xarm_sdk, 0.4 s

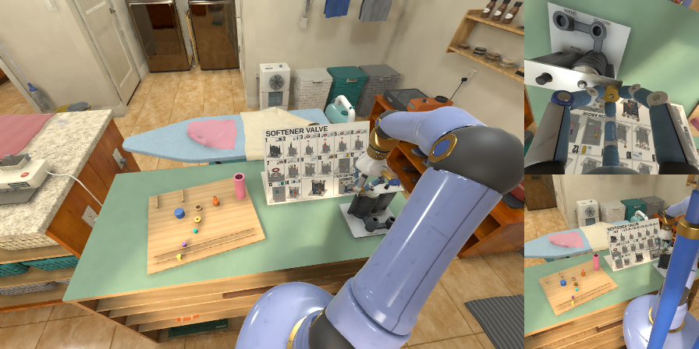R 480 -261 162, 0 1 -100, 27 96 1, 19, tips 0 -20 145, 16 10 145, -13 5 145. Base. Camera 20 140 750, 69 -9 -72, -13 -99 0
arm.set_servo_cartesian([480.0, -261.2, 162.2, 179.6, -0.1, 164.3])
arm.set_gripper_position(114)
arm.move_thumb(0.0, -19.6, 145.3)
arm.move_index(15.9, 10.2, 144.8)
arm.move_middle(-13.3, 5.1, 144.7)
base.move(0.0, 0.0, 0.0)

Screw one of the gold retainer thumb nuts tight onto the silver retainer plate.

arm.set_servo_cartesian([477.4, -260.4, 160.7, 180.2, -0.6, 111.1])
arm.set_gripper_position(26)
arm.move_thumb(0.0, -4.4, 138.0)
arm.move_index(-0.1, -0.8, 135.8)
arm.move_middle(4.3, -2.2, 134.6)
base.move(-0.1, 0.1, 0.0)
